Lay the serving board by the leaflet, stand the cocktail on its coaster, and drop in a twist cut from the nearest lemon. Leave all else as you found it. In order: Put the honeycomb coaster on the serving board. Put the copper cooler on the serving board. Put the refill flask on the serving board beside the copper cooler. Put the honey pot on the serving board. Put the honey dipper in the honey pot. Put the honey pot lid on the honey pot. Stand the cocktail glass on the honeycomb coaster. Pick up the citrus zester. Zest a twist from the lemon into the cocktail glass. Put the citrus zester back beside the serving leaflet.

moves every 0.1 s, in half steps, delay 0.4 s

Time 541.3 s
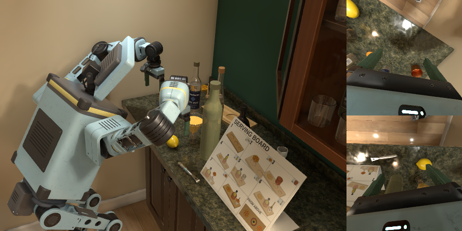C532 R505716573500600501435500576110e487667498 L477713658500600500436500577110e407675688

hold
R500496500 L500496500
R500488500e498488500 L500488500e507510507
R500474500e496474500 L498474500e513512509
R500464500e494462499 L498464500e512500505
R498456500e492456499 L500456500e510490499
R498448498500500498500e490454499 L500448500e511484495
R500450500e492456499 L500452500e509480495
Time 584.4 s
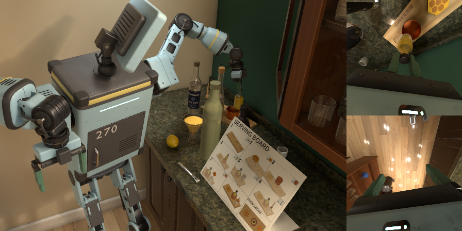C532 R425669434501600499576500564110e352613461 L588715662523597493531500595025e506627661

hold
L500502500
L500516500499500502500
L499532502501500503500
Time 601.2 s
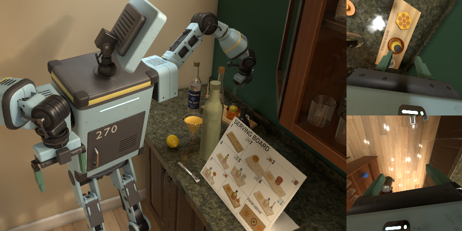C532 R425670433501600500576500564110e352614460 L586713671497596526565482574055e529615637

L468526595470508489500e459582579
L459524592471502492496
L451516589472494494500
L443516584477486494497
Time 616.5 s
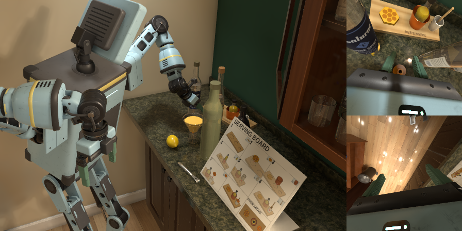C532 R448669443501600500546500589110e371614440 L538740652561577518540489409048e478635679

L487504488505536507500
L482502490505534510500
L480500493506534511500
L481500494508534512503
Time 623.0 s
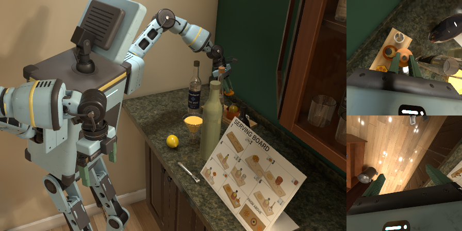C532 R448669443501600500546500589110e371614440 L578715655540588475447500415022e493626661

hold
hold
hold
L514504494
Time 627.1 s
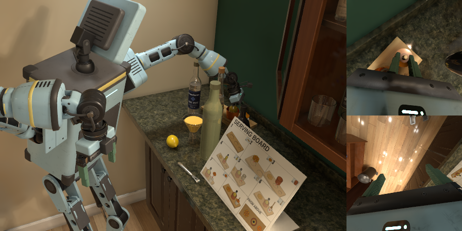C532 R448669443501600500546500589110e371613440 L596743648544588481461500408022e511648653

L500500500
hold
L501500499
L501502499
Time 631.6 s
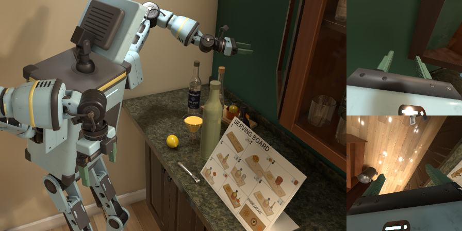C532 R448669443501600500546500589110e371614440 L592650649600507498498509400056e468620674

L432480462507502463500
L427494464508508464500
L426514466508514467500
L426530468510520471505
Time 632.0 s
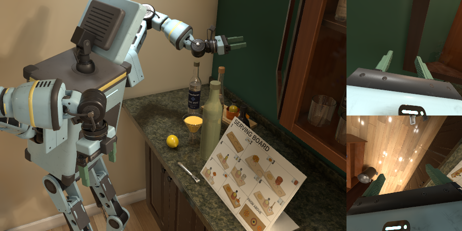C532 R448669443501600500546500589110e371614440 L580640641598479502504510401063e465624678

L431554475512528478500e493514510
L437576483513532485500e496506504
L441592490515534495500e500502500
L446602494514536505500e504498498
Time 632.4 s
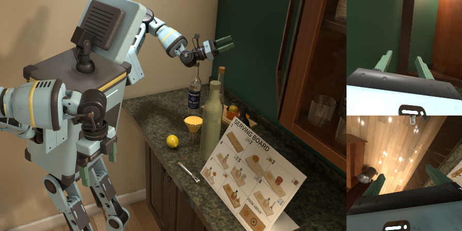C532 R448669443501600500546500589110e371614440 L564640634589455494500515401068e462630683

L448604498513534512500
L448606501514532518500
L449604503514530521500
L446602503514530523500
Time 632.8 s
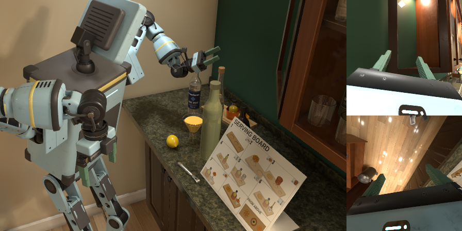C532 R448669443501600500546500589110e370614440 L550656631581450470479524405068e462631683

L444598503513528528500
L444596503513524530500
L444592503513522530500
L445588501513520530500
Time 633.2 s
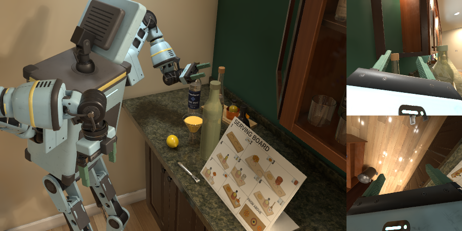C532 R448669443501600500546500589110e371613440 L538677631577463448455527415068e465631682

L448584498514518532500
L450582495514518532500
L457580491516514530500
L465582488517510532500
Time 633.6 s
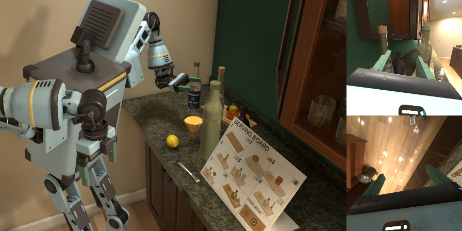C532 R448669443501600500546500589110e371613440 L525696631572484432436521427068e469631681

L478580486519506533500
L489580482520502532500
L502580477520498529500
L510578474517498526500
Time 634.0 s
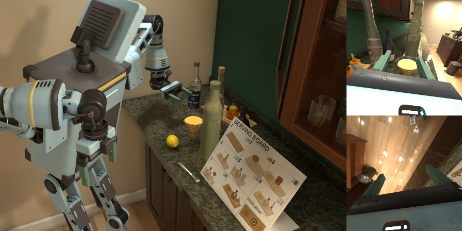C532 R448669443501600500546500589110e371613440 L514714630565507424424512436068e474634681

L514564478512498516500
L513546482508498510500
L507524490503498506500
L503506497
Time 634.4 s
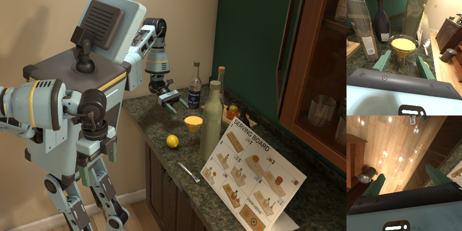C532 R448669443501600500546500589110e371613440 L512732625559532426421503438068e477640681

hold
hold
L511508491
L523516480
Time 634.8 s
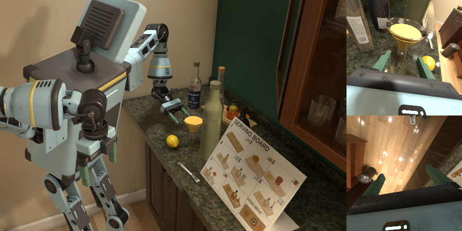C532 R448669443501600500546500589110e371613440 L514740622557539428422500438068e479644683

L532522470
L536524466
L534526466
L528528469
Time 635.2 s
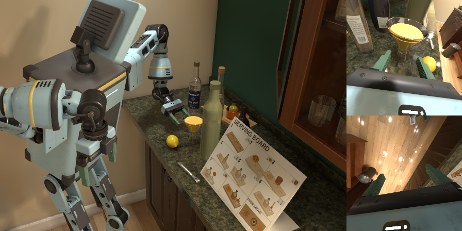C532 R448669443501600500546500589110e371613440 L517742620557539428422500438068e479647683

L523524472
L519520479
L515516484501498501500
L512512487
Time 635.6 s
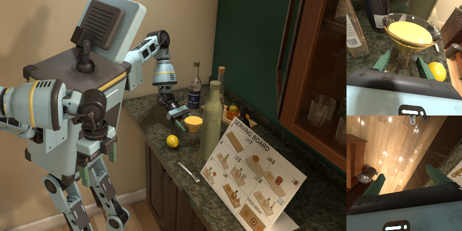C532 R448669443501600500546500589110e371613440 L524747613557539428422500438068e481657685

L507506493
hold
hold
L500500500500500500492
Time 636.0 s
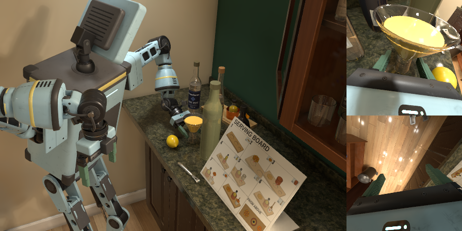C532 R448669443501600500546500589110e371613440 L527751609557540428422500438068e482663685

hold
hold
L500500500500500500492
hold
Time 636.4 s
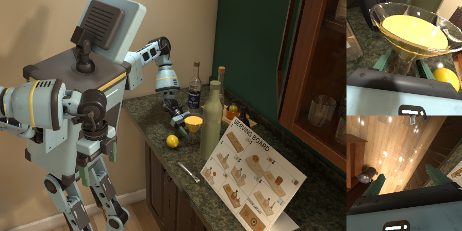C532 R448669443501600500546500589110e371613440 L528751608557540428422500437066e482664685

L499500499500500500492
hold
L500500500500500500492
hold
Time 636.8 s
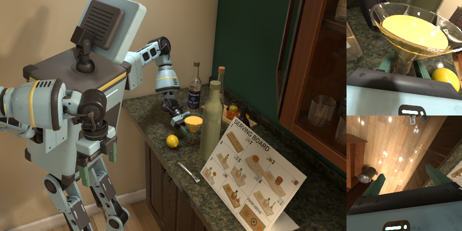C532 R448669443501600500546500589110e371613440 L528751608557540428422500438052e482664685

hold
L501498501
L501488501500500500492
L499476504
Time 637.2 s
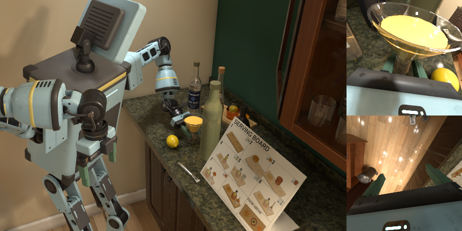C532 R448669443501600500546500589110e371613440 L527751608557540428422500438041e482664685

L492476517499494499500
L485482535499488499500
L477488552499484499500
L471492565500480500500
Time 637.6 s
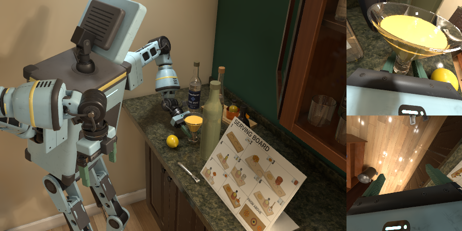C532 R449669443501600500546500589110e371613440 L528749609557540429422500437041e481661685

L467496578500476500500
L463496588500472500500
L462496593499470499500
L462496595499470499500
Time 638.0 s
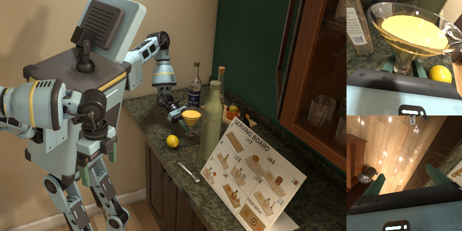C532 R448669443501600500546500589110e371613440 L523747619566540436430500429041e480654685

L463498598500468500500
L464498600500468500500
L467498599500468500500
L470498599501468499500
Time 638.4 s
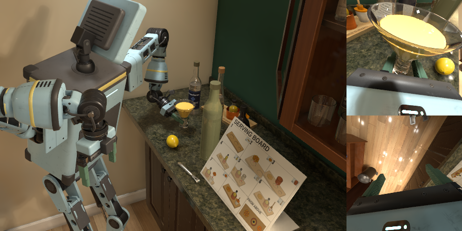C532 R448669443501600500546500589110e371613440 L515746639578539452448500415041e479650684

L474498600501468499500
L477498603499466499500
L486496606499466499500
L496494606500468500500
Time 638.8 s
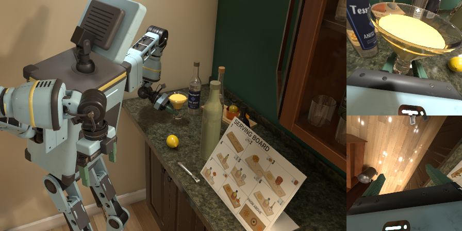C532 R448669443501600500546500589110e371613440 L508745661588539472470500405041e479649684

L511490604500470500500
L526488599500472500500
L547486588500478500500
L565484575500488500500
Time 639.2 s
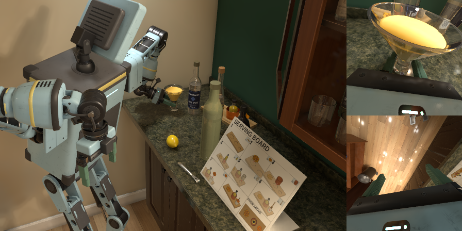C532 R448669443501600500546500589110e371613440 L505744684592539495494500400041e478650685

L578484557501498499500
L587484541503508500500
L595486523501518501500
L598486511500526500500
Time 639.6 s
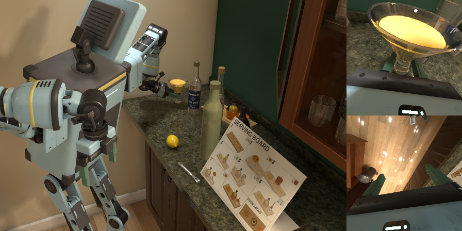C532 R448669443501600500546500589110e371613440 L514742703592539509510500400041e478646684

L595488499500530500500
L586488491501532499500
L579490485501534499500
L571494478500534500500
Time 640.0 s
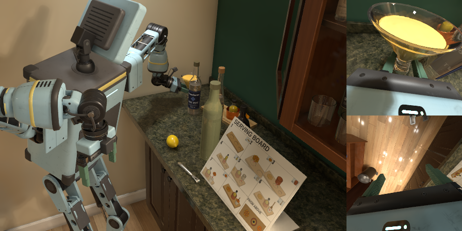C532 R448669443501600500546500589110e371613440 L534740709592539498497500400041e479646683

L562494473500534500500
L554496468500532500500
L546498464501532499500
L539498460501532499500
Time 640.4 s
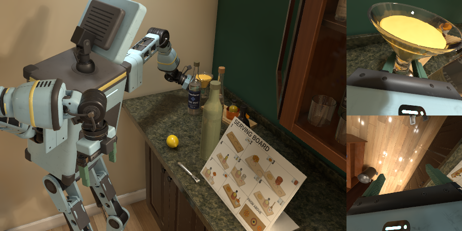C532 R448669443501600500546500589110e371613440 L551738706588539474472500404041e481653684

L532500459500532500500
L525500460500530500500
L517502464500526500500
L513500468500522500500
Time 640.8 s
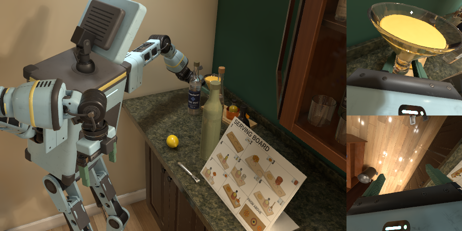C532 R448669443501600500546500589110e371613440 L562738698579539453449500414041e482661684

L510500477500516500500
L506500484499512499500
L502500491
hold
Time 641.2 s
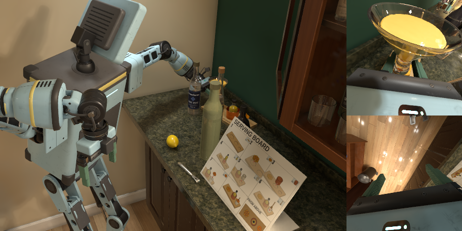C532 R448669443501600500546500589110e371613440 L567739690568540438432500426041e483670685

hold
L500496500501500499500
hold
hold
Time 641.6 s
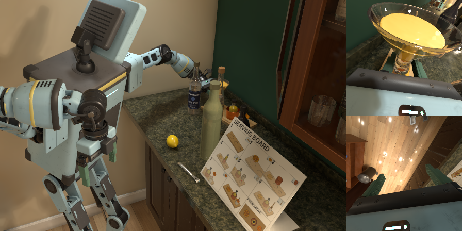C532 R449669443501600500546500589110e371613440 L568740688564539434429500430041e483674684

hold
hold
L501510496
L503522494
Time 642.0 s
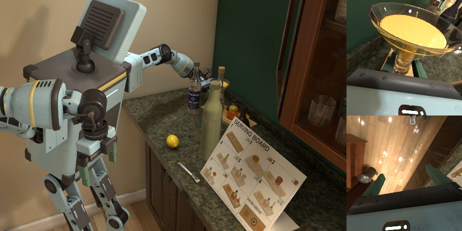C532 R448669443501600500546500589110e371613440 L568739688564539435429501430041e483674684

L503524494
L501518499
L500512500
L499510499
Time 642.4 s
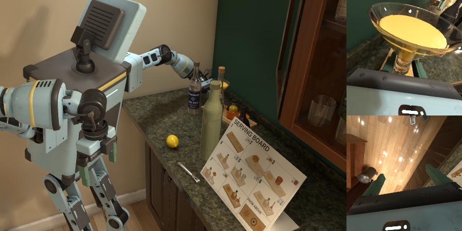C532 R448669443501600500546500589110e371613440 L568742687564540434428501430041e483676684

hold
hold
hold
hold
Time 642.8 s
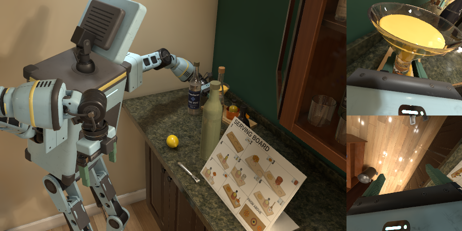C532 R448669443501600500546500589110e371613440 L569746687564539434428501430041e483680684

hold
hold
hold
hold
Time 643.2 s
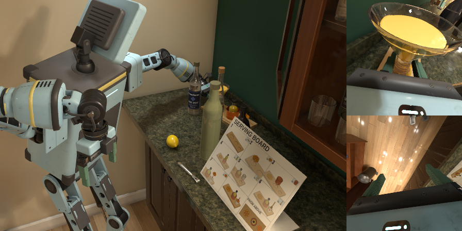C532 R448669443501600500546500589110e371613440 L569746687565539434429501430041e483680684

L500502500499500501518
hold
hold
hold
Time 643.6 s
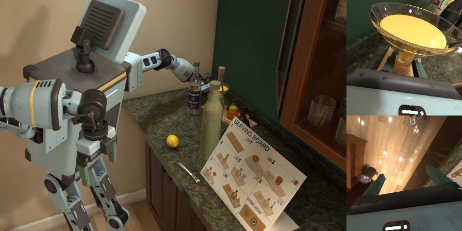C532 R448669443501600500546500589110e371613440 L569746687565539434429501430041e483680684

R501498499500498497500 L495498506
R503494497500492494500 L481494521
R505490494498484490500 L468488533
R505488491496478486500 L457484542
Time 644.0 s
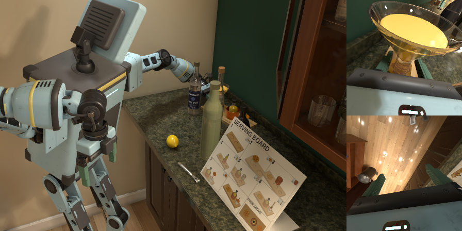C532 R448669443501600500546500589110e371613440 L569746687564539434428500430059e483681684

R507486490496476483500 L455484543504502501500
R508482488493472481500 L461488535512504505500
R511480488492470479500 L467490524520506510500
R512480487489470479500 L468494517526508516500
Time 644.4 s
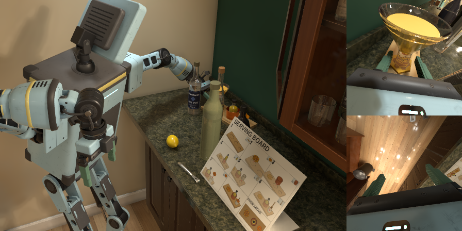C532 R449667442508600499536498593110e368616438 L562744693564539434429500430059e482678685

R511480485489472479500 L467494513529510518500
R508480485488474478500 L461496513532510518500
R508480485486474479500 L455496514531510517500
R508478483485474478500 L448494513531510517500
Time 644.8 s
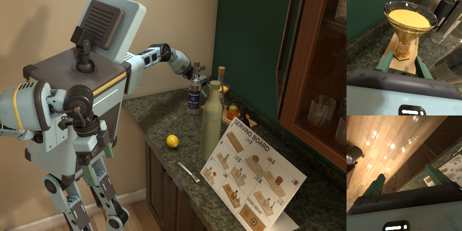C532 R451663439524597496515500599110e362621435 L554741700559552438426504433059e483668684

R509478481483474477500 L437492510531510520500
R509478481482476478500 L422488505531512520500e503418470
R507478480480478477500 L412488496526512518500
R507478480479480476500 L403488482519510517500
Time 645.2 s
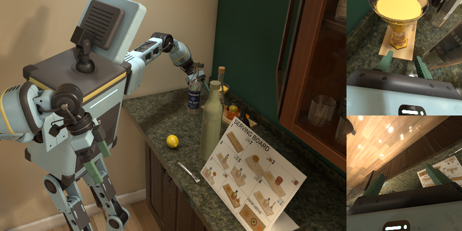C532 R453659436540591493495510599110e357629433 L544740703546573449420509440059e486652681

R507480480478482477500 L399492466509508517500
R507480477478486477500 L408498444498506511500
R509478475477488474494 L420506425488506508500
R509480475476488473500 L435508411479504503500
